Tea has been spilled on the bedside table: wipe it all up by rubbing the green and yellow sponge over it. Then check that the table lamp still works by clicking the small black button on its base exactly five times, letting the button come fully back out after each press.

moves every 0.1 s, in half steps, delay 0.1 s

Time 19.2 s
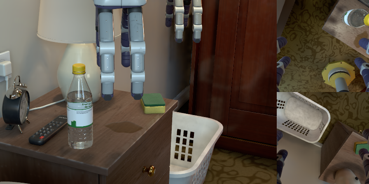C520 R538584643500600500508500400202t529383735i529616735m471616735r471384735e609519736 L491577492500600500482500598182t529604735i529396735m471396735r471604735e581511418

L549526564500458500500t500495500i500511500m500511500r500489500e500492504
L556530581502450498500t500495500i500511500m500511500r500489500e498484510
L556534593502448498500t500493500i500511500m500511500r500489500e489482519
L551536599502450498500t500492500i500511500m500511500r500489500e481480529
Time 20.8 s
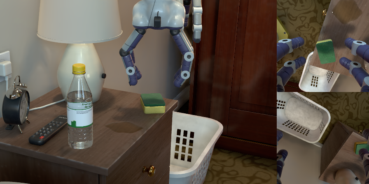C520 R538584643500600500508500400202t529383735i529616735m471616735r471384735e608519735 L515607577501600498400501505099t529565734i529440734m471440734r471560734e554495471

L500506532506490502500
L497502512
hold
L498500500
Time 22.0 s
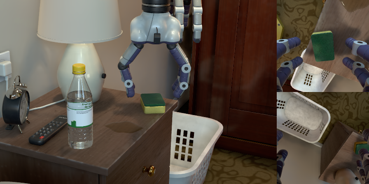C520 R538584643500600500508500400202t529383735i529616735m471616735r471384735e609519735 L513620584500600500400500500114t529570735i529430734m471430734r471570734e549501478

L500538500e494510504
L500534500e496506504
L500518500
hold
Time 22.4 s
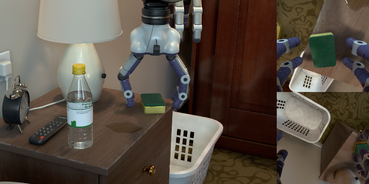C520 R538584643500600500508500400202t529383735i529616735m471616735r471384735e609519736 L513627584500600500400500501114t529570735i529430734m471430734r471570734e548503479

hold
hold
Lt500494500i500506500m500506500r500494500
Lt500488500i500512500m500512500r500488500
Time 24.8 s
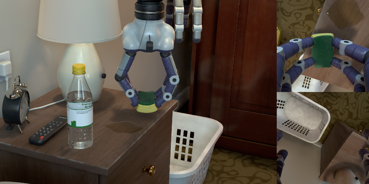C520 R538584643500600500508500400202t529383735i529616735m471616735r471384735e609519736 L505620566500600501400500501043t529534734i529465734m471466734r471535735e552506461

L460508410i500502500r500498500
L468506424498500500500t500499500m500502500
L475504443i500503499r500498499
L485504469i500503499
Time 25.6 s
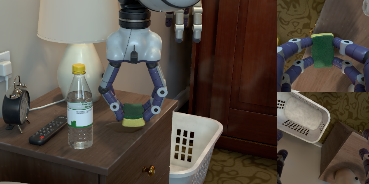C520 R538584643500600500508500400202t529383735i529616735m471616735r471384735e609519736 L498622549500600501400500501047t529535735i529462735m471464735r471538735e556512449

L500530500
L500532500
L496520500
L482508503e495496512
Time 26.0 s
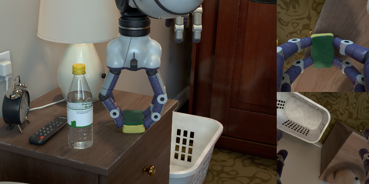C520 R538584643500600500508500400202t529383735i529616735m471616735r471384735e609519735 L497627549500600500400500501048t529535735i529461735m471463735r471537735e555514450

L466506504e489500521
L454504504e485506525
L450502502
L454502498500500502500
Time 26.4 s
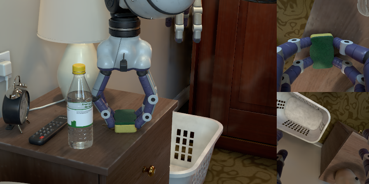C520 R538584643500600500508500400202t529383735i529616735m471616735r471384735e609519735 L489627549501600500400501501048t529535735i529461735m471463735r471537735e552514454

L462502494
L476502491
L493502488
L513504485
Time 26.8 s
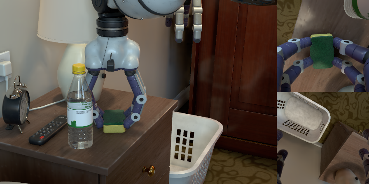C520 R538584643500600500508500400202t529383735i529616735m471616735r471384735e609519735 L484627548501600500400501501048t529535735i529461735m471463735r471537735e551516455

L529504485
L543502490
L552502493
L556502499e513506473
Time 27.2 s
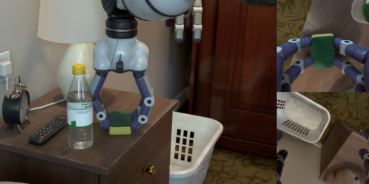C520 R538584643500600500508500400202t529383735i529616735m471616735r471384735e609519736 L492627545499600500400499501048t529536735i529461735m471463735r471538735e555515449

L554504505e507518476
L541504512e501518488
L527502515
L507502516
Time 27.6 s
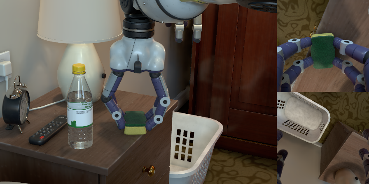C520 R538584643500600500508500400202t529383735i529616735m471616735r471384735e609519736 L500627547499600500400499501048t529536735i529461735m471463735r471538735e556517446

L489502517
L469502517
L453502516
L443504509
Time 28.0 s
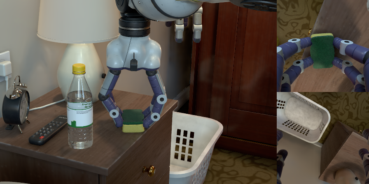C520 R538584643500600500508500400202t529383735i529616735m471616735r471384735e609519735 L495627551500600500400500501048t529535735i529461735m471463735r471538735e552518451

L440502501
L444502491e491500518
L455504486
L473502481
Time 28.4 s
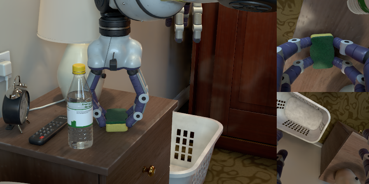C520 R538584643500600500508500400202t529383735i529616735m471616735r471384735e609519735 L483627549502600500400502501048t529535735i529461735m471463735r471538735e550519456

L493504476
L515502475
L535502476
L551502484
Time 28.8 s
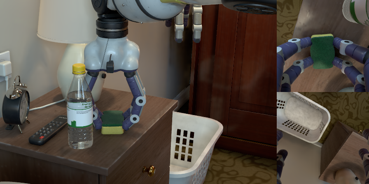C520 R538584643500600500508500400202t529383735i529616735m471616735r471384735e609519736 L485627545500600500400500501048t529536735i529461735m471463735r471538735e552519450

L563502491
L564502501
L562502509e511492487
L549504518e502490502
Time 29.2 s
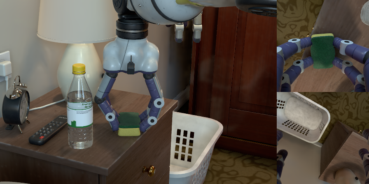C520 R538584643500600500508500400202t529383735i529616735m471616735r471384735e609519736 L498627544498600500400498501048t529536735i529462735m471463735r471538735e556518444

L533502524
L507502528
L489502529
L485494523
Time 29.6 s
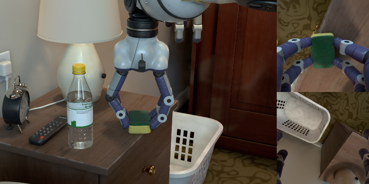C520 R538584643500600500508500400202t529383735i529616735m471616735r471384735e609519735 L501627550499600500400499501048t529535735i529461735m471463735r471538735e554517448

L491484514
L499470516
L505464518
L505474512
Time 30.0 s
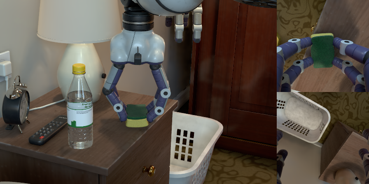C520 R538584643500600500508500400202t529383735i529616735m471616735r471384735e609519735 L500622554500600500400500501048t529535735i529461735m471463735r471538735e554515451

hold
hold
hold
hold
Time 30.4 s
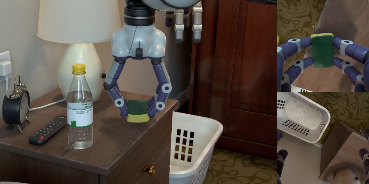C520 R538584643500600500508500400202t529383735i529616735m471616735r471384735e609519736 L501621554500600500400500501048t529535735i529461735m471463735r471538735e554515451

L509498520
L518498543e488486533
L527498565e484480549
L532498578e479484559
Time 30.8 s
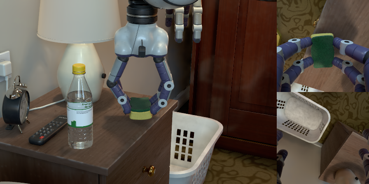C520 R538584643500600500508500400202t529383735i529616735m471616735r471384735e609519735 L504620563500600500400500501048t529535735i529461735m471463735r471538735e551512457

L534500582e479486561
L532500580e481488561
L529510569e483494553
L523522555
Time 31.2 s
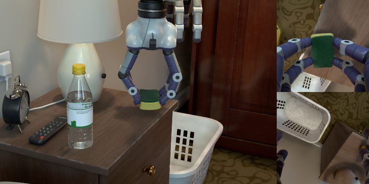C520 R538584643500600500508500400202t529383735i529616735m471616735r471384735e608519735 L511621580500600499400500501048t529535735i529461735m471463735r471538735e547509472

L513530531
L506532510
L500520500
hold
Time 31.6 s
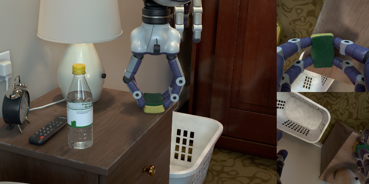C520 R538584643500600500508500400202t529383735i529616735m471616735r471384735e609519735 L513627584500600499400500501048t529535735i529461735m471463735r471538735e545512475

L500500498
hold
hold
hold
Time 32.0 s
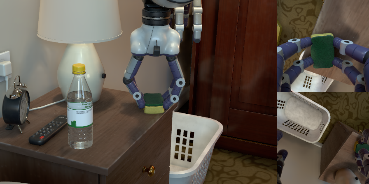C520 R538584643500600500508500400202t529383735i529616735m471616735r471384735e609519736 L513627584500600500400500501048t529535735i529461735m471463735r471538735e545512474

Lt500501500i500502500m500501500r500499500
Lt500510500i500492500m500491500r500508500
Lt500520500i500482500m500481500r500518500
Lt500521499i500481499m500480499r500519499
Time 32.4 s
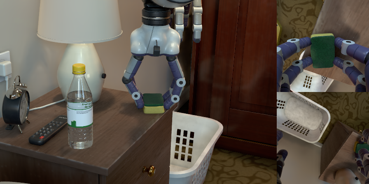C520 R538584643500600500508500400202t529383735i529616735m471616735r471384735e609519736 L513627584500600500400500501068t529547735i529453735m471454735r471547735e545512474

Li500486499m500486499r500515499
Lr500507500
Lt500501500i500498500r500502500
Lm500499500
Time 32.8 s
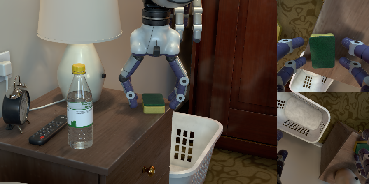C520 R538584643500600500508500400202t529383735i529616735m471616735r471384735e609519736 L513627584500600500400500501095t529561734i529439734m471440734r471561735e545512474

L500488500
L500464500
L498444500504496502500
L492436500514492505500
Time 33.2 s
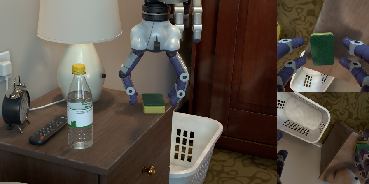C520 R538584643500600500508500400202t529383735i529616735m471616735r471384735e609519736 L513620584499600501400499500095t529561734i529439734m471440734r471560735e547509473

L484448495526486507500e530494425
L478468493537478512500
L474484491547472514500
L472488491551470517500
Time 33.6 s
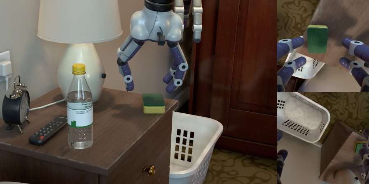C520 R538584643500600500508500400202t529383735i529616735m471616735r471384735e609519736 L508612584488596525402492483095t529561734i529439734m471440734r471560735e554512452

L472490491553470519500
L472494493553470519500
L476500493551474517500
L480504495545476514500
